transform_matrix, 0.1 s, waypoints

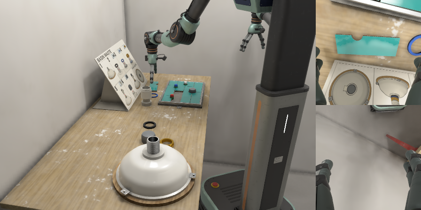R 433 -237 203, 0 0 -100, 0 100 0, 126, tips 0 -75 146, 12 74 147, -12 74 147. L 513 380 63, -1 0 -100, -93 37 1, 126, tips 0 89 137, 12 -88 138, -12 -88 138. Base. Camera -1005 856 643, 86 -28 -43, -32 -95 -1
right matrix: -1.000 0.000 -0.002 0.433 0.000 1.000 -0.002 -0.237 0.002 -0.002 -1.000 0.203; gripper: 0.126; thumb: 0.000 -0.075 0.146; index: 0.012 0.074 0.147; middle: -0.012 0.074 0.147
left matrix: -0.371 -0.929 -0.014 0.513 -0.929 0.371 0.004 0.380 0.002 0.014 -1.000 0.063; gripper: 0.126; thumb: 0.000 0.089 0.137; index: 0.012 -0.088 0.138; middle: -0.012 -0.088 0.138
base: 0.000 0.000 0.000

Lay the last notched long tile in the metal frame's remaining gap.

right matrix: -1.000 0.000 0.000 0.432 0.000 1.000 -0.001 -0.238 0.000 -0.001 -1.000 0.203
left matrix: -0.373 -0.928 -0.009 0.515 -0.928 0.373 0.008 0.382 -0.004 0.011 -1.000 0.062; thumb: 0.000 0.089 0.136; index: 0.012 -0.089 0.137
base: -0.001 0.001 0.000
